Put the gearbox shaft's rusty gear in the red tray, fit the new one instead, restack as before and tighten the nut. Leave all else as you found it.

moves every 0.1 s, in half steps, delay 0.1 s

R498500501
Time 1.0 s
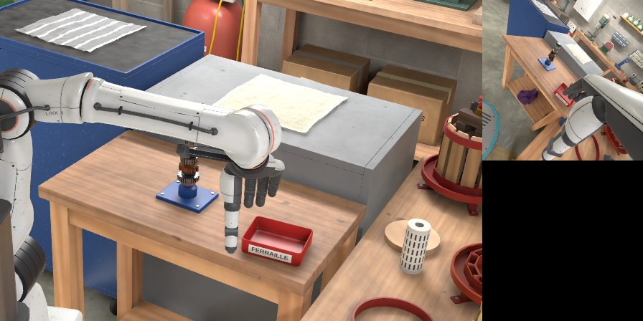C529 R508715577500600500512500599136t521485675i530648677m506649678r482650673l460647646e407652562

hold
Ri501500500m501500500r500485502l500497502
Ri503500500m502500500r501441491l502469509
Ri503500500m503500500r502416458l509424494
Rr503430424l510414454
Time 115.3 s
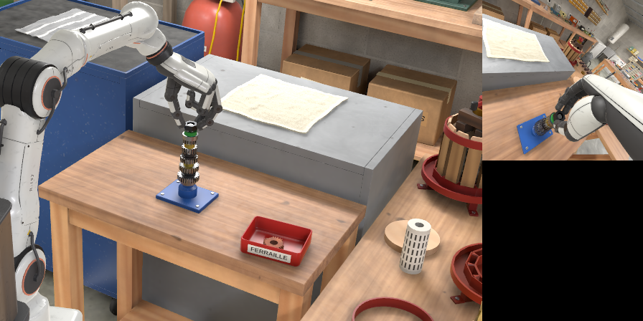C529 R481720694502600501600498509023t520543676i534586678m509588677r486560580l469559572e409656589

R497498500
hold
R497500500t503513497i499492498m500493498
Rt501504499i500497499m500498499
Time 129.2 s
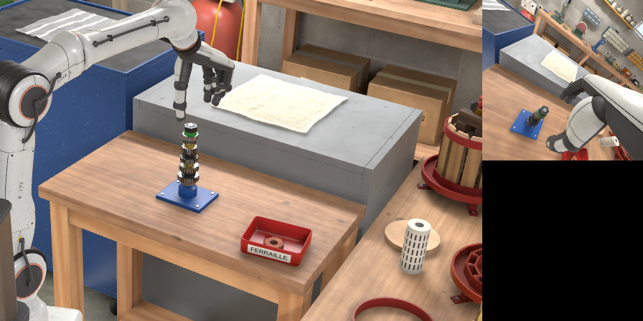C529 R485704684500600501559499581100t521505676i534627678m509627678r486557594l470556584e406652572

R516490461499534498500
R515490459499534498500
R515488459497534500500
R516490461497536500500
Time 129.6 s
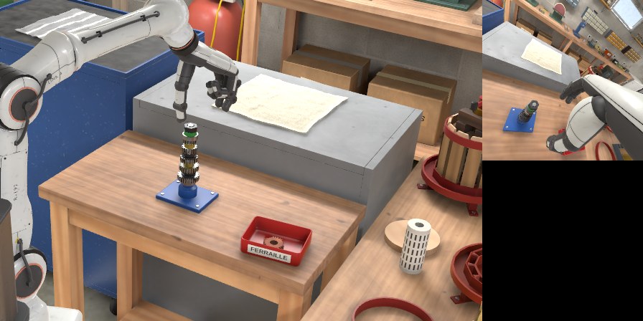C529 R488702675500600501578499563100t521505676i534627678m509627678r486557594l470556584e403652568

R515492464497534500500
R511492472497524500500
R507494480497516500500
hold
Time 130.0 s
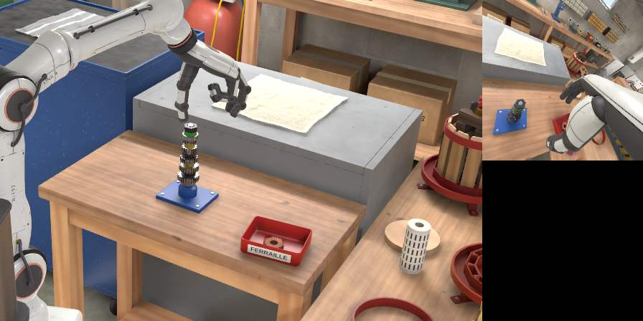C529 R492700668500600501590500543100t521505676i534627678m509627678r486557594l470556584e402651567

hold
hold
R499500498500500500500
hold
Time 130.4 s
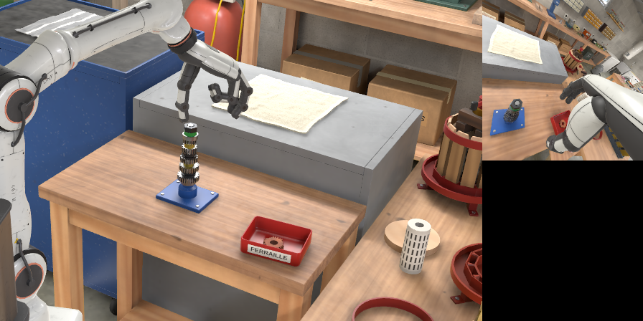C529 R492699666500600500592500540100t521505676i534627678m509627678r486557594l470556584e402651567

hold
hold
hold
hold
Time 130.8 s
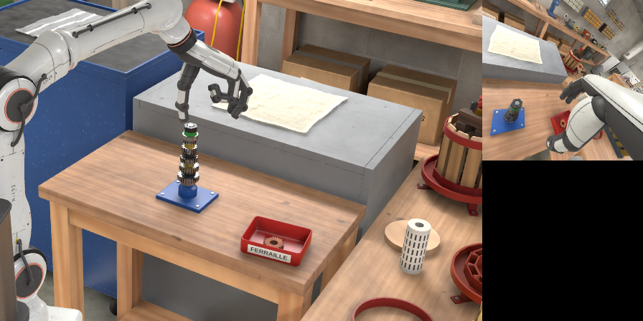C529 R492700666500600500592500539100t521505676i534627678m509627678r486557594l470556584e401651567

hold
hold
hold
hold
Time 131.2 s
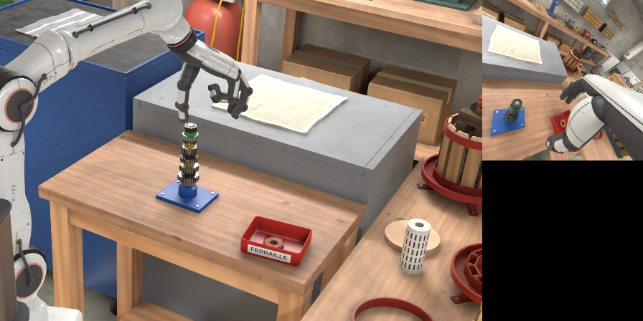C529 R492700666500600500592500539100t521505676i534627678m509627678r486557594l470556584e401651567

done
